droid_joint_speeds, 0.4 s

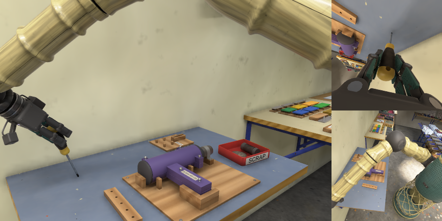R joints 122 0 14 69 -57 -83 -47, 899 -274 155, -12 -72 -68, 98 -18 1, 32. Torso joints 592. Base. Camera 344 240 411, 38 -89 -25, -92 -39 1

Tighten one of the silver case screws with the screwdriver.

[0.13, 0.32, 0.20, 0.13, 0.20, 0.32, -0.12, 0.74, 0.001, 0.000, 0.000, 0.000]
